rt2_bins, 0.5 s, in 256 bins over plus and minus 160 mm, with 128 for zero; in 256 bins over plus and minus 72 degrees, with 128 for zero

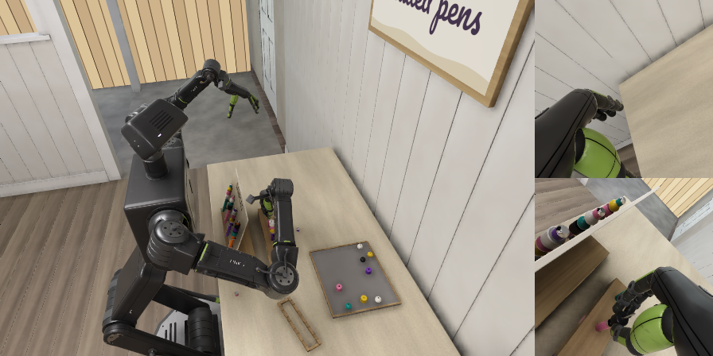R 358 54 117, 0 0 -100, -16 99 0, 12, tips 15 35 124, 24 61 126, 6 63 124, -10 42 57, -21 41 52. L 339 432 347, 0 0 -100, -99 -10 0, 96, tips 15 12 123, 21 -106 124, 4 -106 125, -13 -107 122, -28 -104 102. Base. Camera 205 -893 1035, 13 78 -62, 98 -20 -5

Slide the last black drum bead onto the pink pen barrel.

0 128 128 119 128 128 128 255 128 128 128 128 128 128 128 128 128 128 128 128 128 128 128 128 128 128 128 128 128 0 128 128 128 128 128 128 128 128 128 128 128 128 128 128 128 128 128 128
